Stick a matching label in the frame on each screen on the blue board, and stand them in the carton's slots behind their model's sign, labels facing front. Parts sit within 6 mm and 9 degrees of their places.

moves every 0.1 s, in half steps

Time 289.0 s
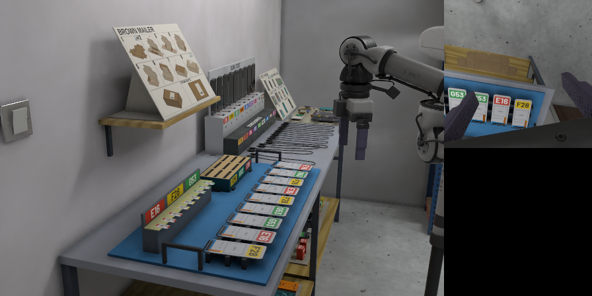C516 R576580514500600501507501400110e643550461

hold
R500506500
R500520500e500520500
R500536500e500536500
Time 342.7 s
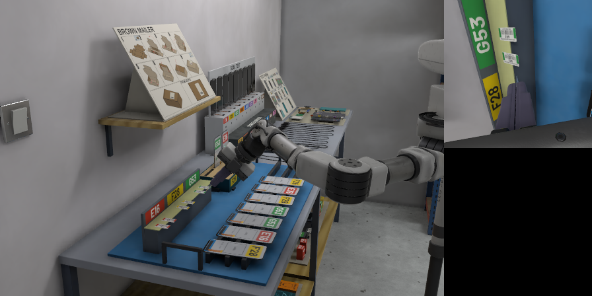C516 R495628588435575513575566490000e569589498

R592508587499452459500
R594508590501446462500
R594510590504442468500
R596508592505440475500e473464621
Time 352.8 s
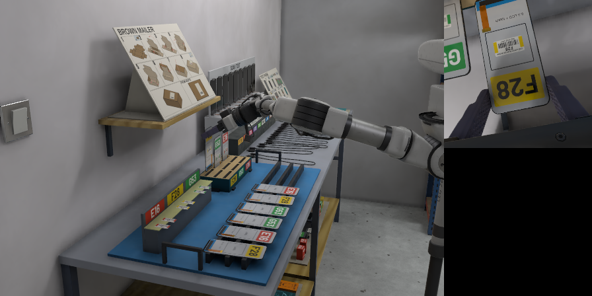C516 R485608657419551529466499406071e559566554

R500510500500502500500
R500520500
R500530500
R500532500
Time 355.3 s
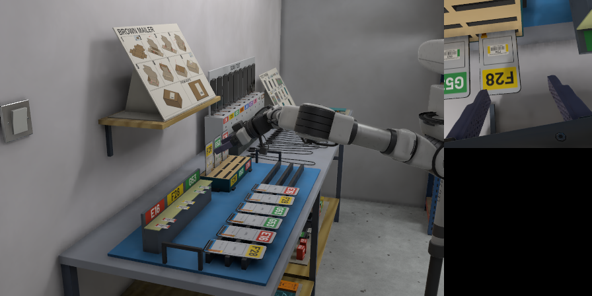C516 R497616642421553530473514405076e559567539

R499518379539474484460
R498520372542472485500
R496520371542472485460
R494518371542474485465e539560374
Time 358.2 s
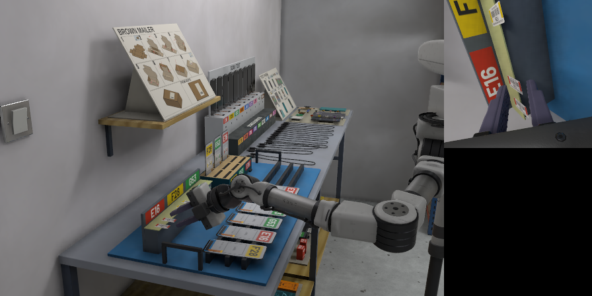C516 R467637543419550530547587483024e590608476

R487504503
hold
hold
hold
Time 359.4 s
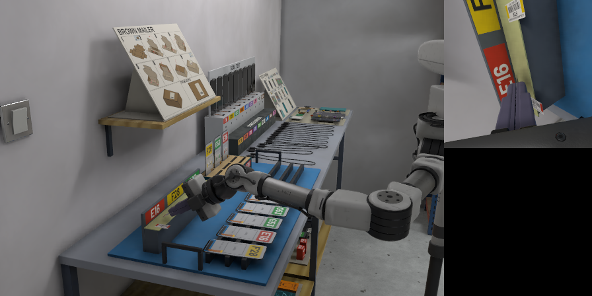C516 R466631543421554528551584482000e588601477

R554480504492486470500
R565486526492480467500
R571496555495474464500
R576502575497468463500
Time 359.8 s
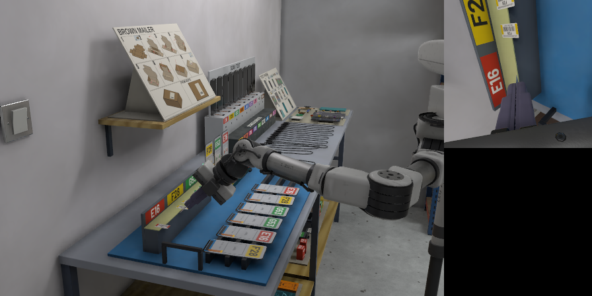C516 R478628547432572516570570487000e585590478

R580506589497464463500
R581506594498462464500
R583506595499458469500
R583506595502456472500
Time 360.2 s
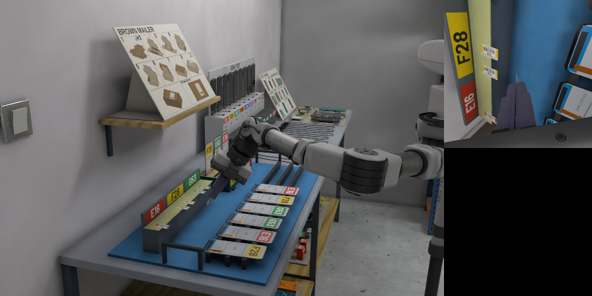C516 R494629565450586500586550507000e574581491

R583506595503456476500
R584506594503454479500
R584508594504452483500
R583508595505450488500
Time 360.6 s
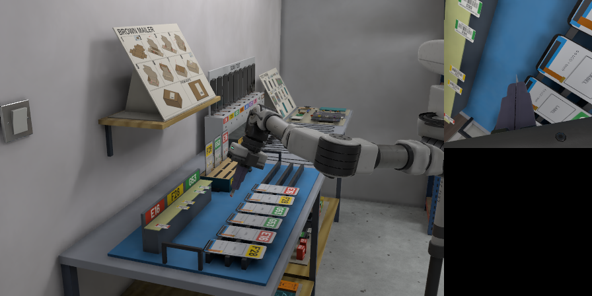C516 R511630585465593488586537536000e565578508

R581508594506448489500
R583506592506446489500e473478595
R584506594506446492500e485452595
R581504594505446493500e489458597
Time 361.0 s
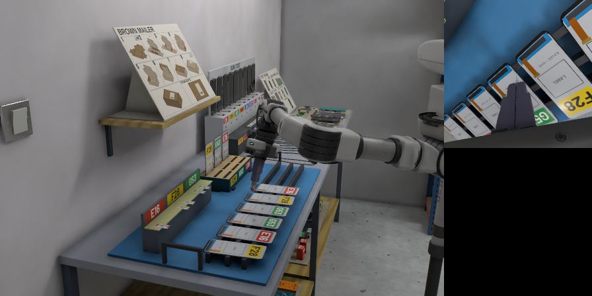C516 R528631604478596480568530567000e559573526

R576506588505448493500e489486589
R568510579506452492500e490506577
R555518561506460495500
R541526544503468497500
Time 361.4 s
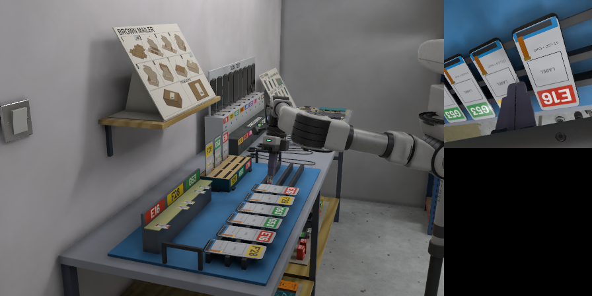C516 R542633620489597478544525586000e557573543

R521528524502476499500
R508524509502484499500
R501514502
hold
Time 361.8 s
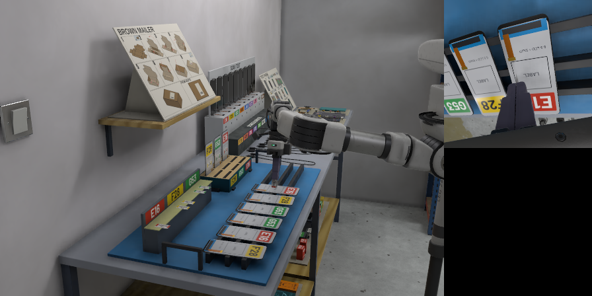C516 R545638623493597477533524591000e556575546

hold
hold
R499510498
R500520500502500499500
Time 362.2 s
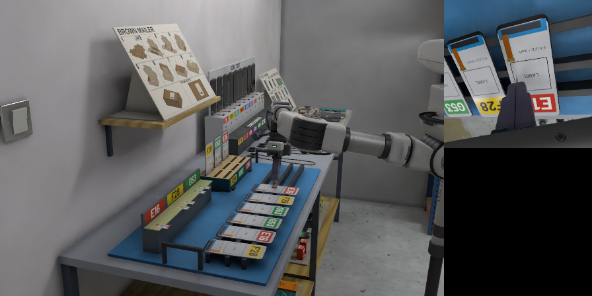C516 R545640623493597477533524591000e556576546

R502522509510500496500
R507518518523500493500
R507520518536500487500
R505524515545500482500
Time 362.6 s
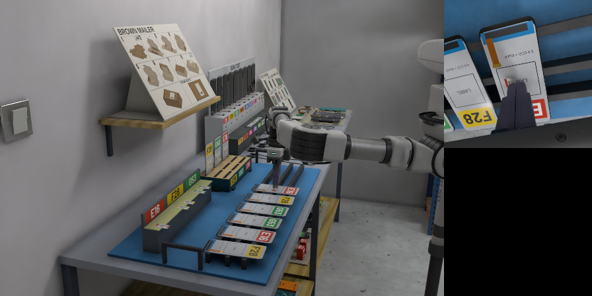C516 R546644626499600496534504594000e556581540

R502522509547500483500
R502518506539500487500
R503514503525500492500
R500512503512500495516
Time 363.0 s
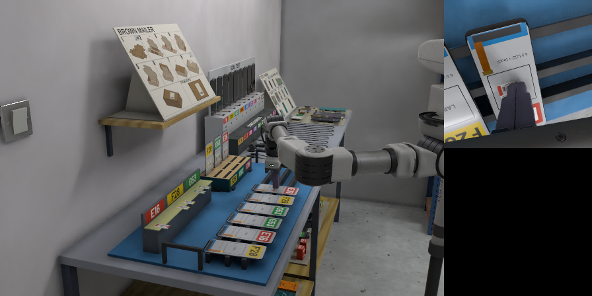C516 R547646627507598519533479592000e557592527

R500510503
R501508504
R502506506
R502504506
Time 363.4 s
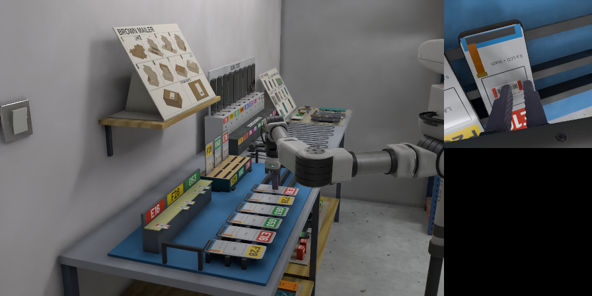C516 R547647628508598520533478592016e557593527

R504506507
R502504509
R501498504493500501500
R499494498485500505500
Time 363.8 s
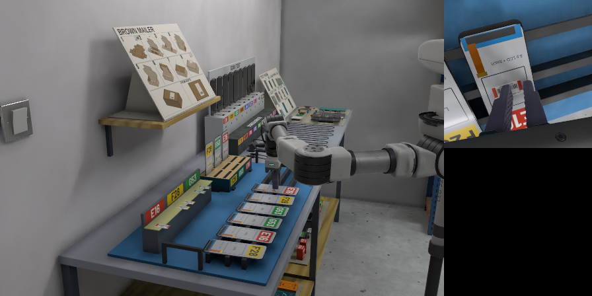C516 R547646629507598517533481593016e557592529

R496496490477500510500
R493500482472500511500
R494508484478500508500
R495516491487500503500
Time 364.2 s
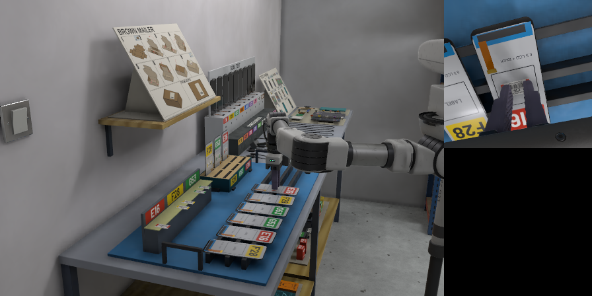C516 R546647626501600502534498594016e556586535

R499512498
R501504504498500501500
R501496504
R503486503
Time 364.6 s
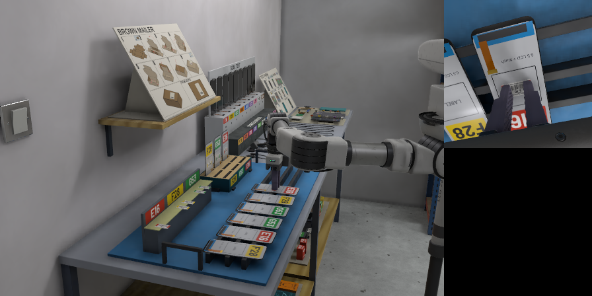C516 R546647626501600500534500594016e556585536

R507480499501500504500
R517482496505500512540
R531486489508500522540
R539490484511500531540e507484462
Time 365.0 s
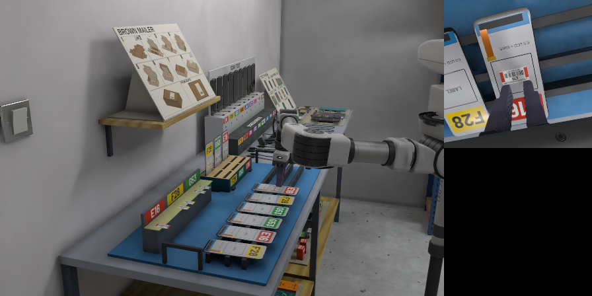C516 R550644625490599504534500594016e556582533

R545494482513500536540
R547498483514500538540
R542504485514500538540
R536508487513500536530
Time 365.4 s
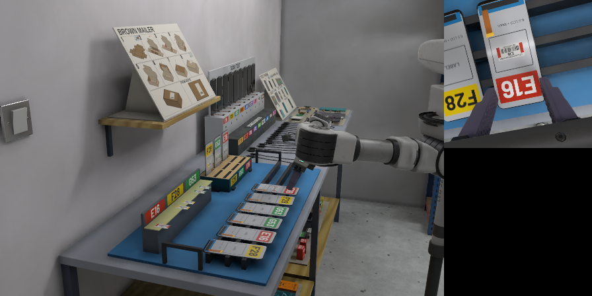C516 R559643622464592514534499594057e558578527

R526506491511500528500
R519504494506500516500
R507502496502500509500
hold
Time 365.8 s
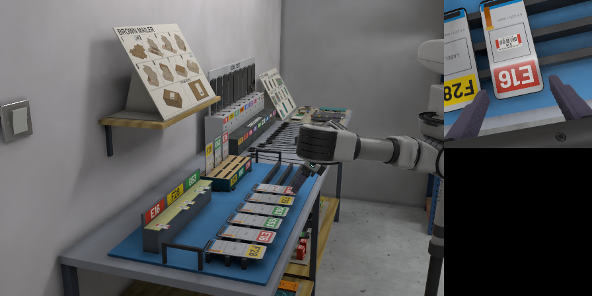C516 R563644621454587518534499594079e558577527

R500500500
hold
R498500501
R496506501
R491514502
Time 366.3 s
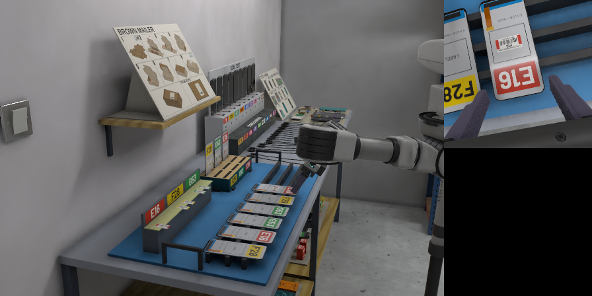C516 R562645621454587517534499594079e558577527

R490520504
R488522505
R490520504
R491516502499500498489
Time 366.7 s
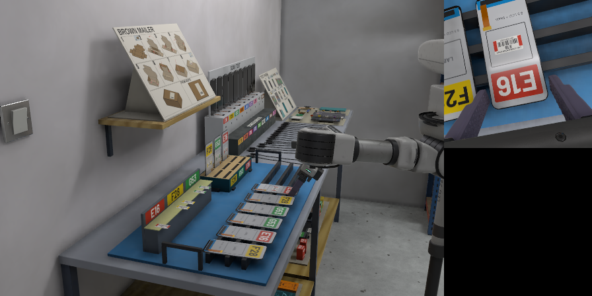C516 R560648622454587517534499594079e558579528

R496508501
R498504501
hold
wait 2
R500498500500500500496
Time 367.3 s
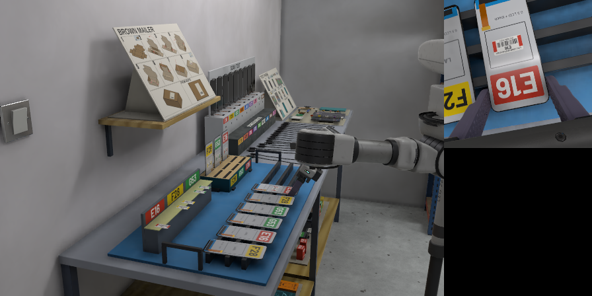C516 R560650622454587517534500594071e557580528

R500488500
R500472500498504501500
R498452501493508504500
R498438507487514506500
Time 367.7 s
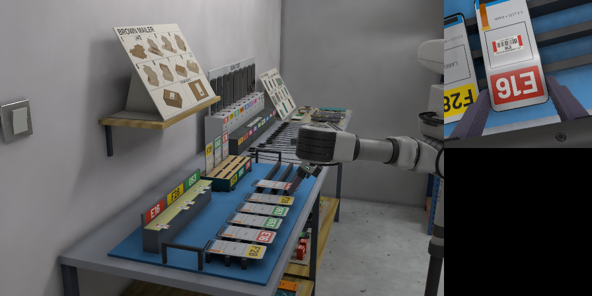C516 R560644622454587516536502593071e558577528

R493434519474526509500
R489438530464538513500
R487444540455548515500
R487446543452552518500e508458570
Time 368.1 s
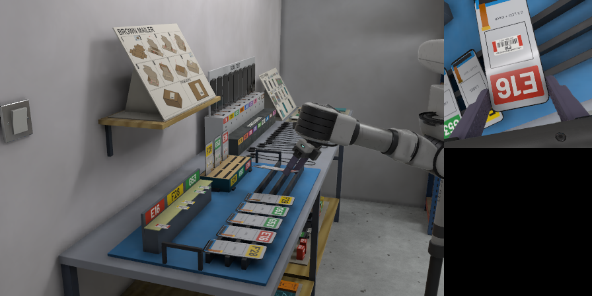C516 R557632627450586508557526578071e560564538

R486448544450554519500e506476571
R484448546450554519500e511472567
R481450548449554520500e516466568
R479452552448556519500e513484563
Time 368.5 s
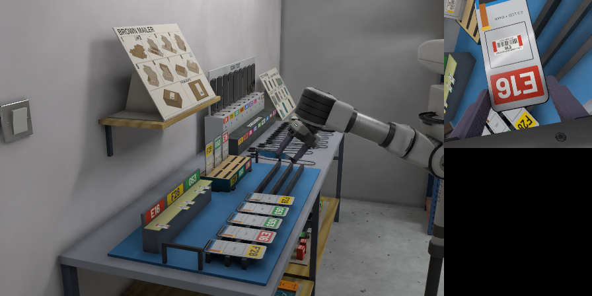C516 R554622636440580500574556538071e562558552

R476456555448556519500e511490559
R472458556449556518500
R467460560450554519500e516486552
R466464564450554519500e511502549
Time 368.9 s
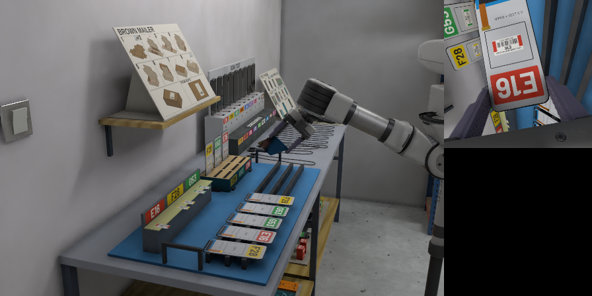C516 R548613648429571498570570485071e565555564

R461470565450556519500e511502543
R458470568448556519500e507508539
R457472569448556519500e507510536
R454476572450556519500e502520533
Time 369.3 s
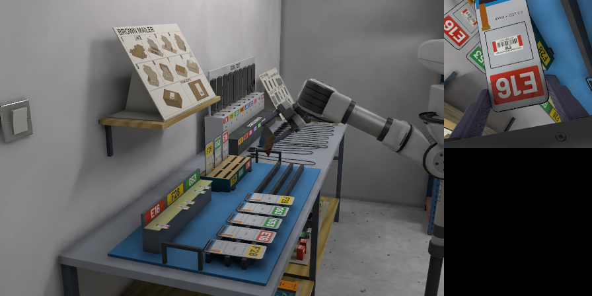C516 R540607662421561503546563437071e566557573

R449480573450556519500e500528527
R448482574449556518500e500528527
R442486577448556519500e506516529
R436490579450556519500
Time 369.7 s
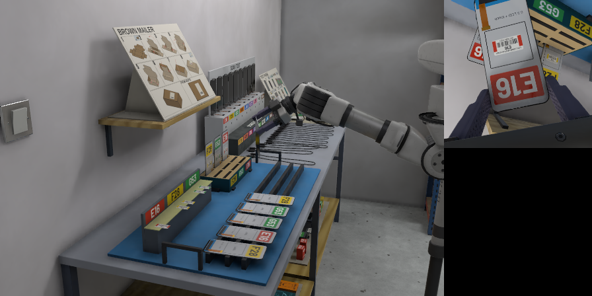C516 R529604677417554514508537408071e567561579

R432498580453554519500
R430504574458548515500
R436510564465540512500
R445514550474530509500
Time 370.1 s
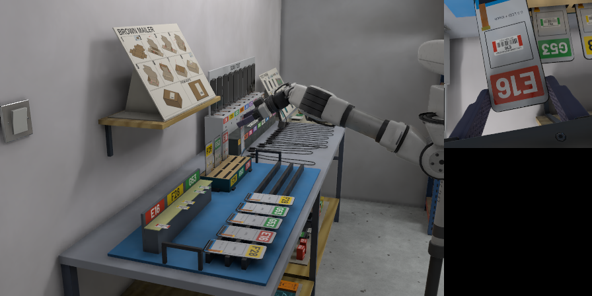C516 R515604692418551526474507404071e570564587

R462516533485518507500
R473516518494508502500
R485512507
R493506501500502500500
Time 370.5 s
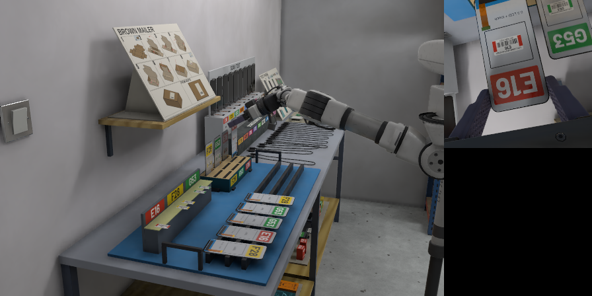C516 R509607696419551529466499406071e571568590

hold
R500500500500500500500
R500500500
R500502500
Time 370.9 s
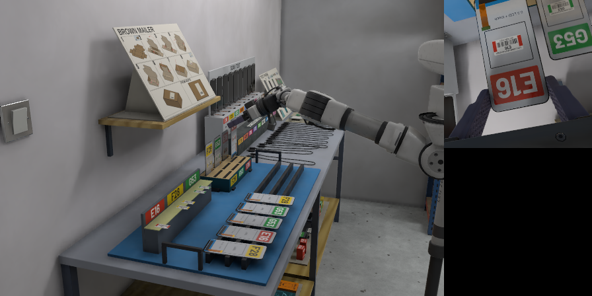C516 R509608697419551530465499406071e571568590

R500508500
R500518500
R500528500
R500532500
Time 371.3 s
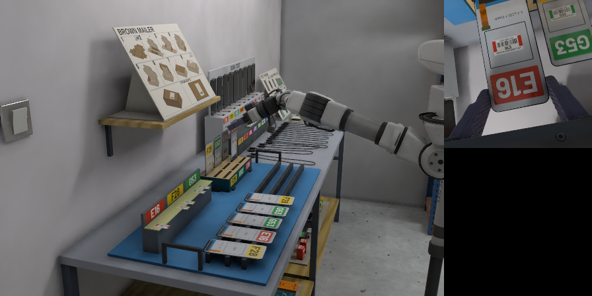C516 R509611696419551529465499406071e570569590

R500536500
R501536502
R500532500
R502526499
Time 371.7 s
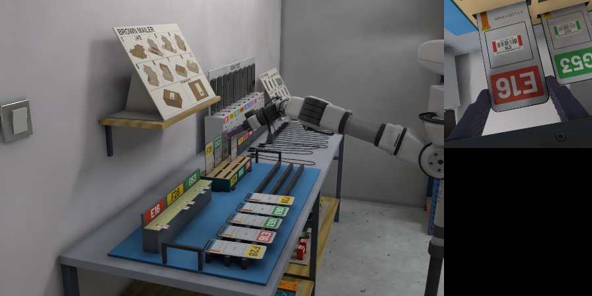C516 R509618697419551530465499406071e570572591

R502522499498500501500
R500518500
hold
hold
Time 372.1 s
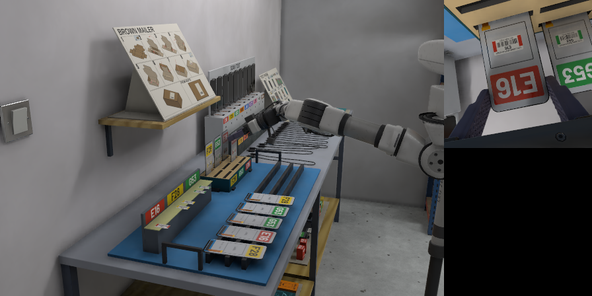C516 R509621696419550529465498406071e569574591

R500502500500500500510
R500502500500500500505
hold
hold
hold
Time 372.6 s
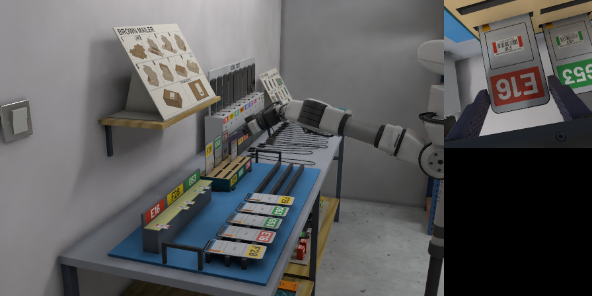C516 R509621696419550529465498406076e569574591

hold
R502498499
R510494496
R522486492500500497500
R540474482500500494500
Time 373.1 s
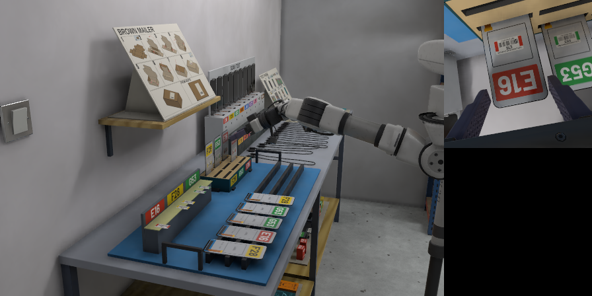C516 R512620695419551530465499406076e569572590

R549468468502498493500
R540476452506494492500
R520492435515490490460
R498506412525482489460
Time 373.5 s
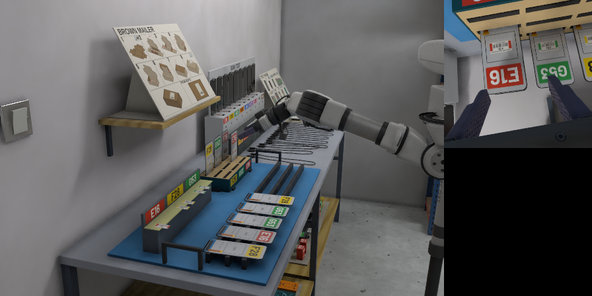C516 R519616684421554530470508405076e566566580

R485514391534478487460
R477516379539476487460
R476518375539474487463e468520374
R478520374539474487500e476526375
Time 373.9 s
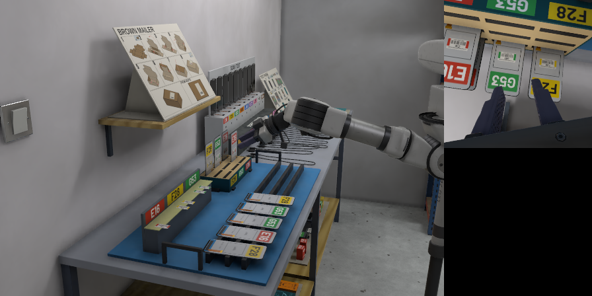C516 R515618660421553530488535407036e559566557

R475520373539474484500
R472518373539474484500
R471518375538474486500
R469520376536476487500
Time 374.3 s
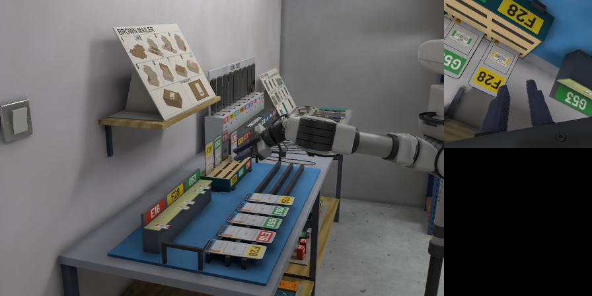C516 R510622635421553530509560420023e558572531

R465518377535476488500
R462518377535476488500
R462520380535478488500
R459520379535478488500
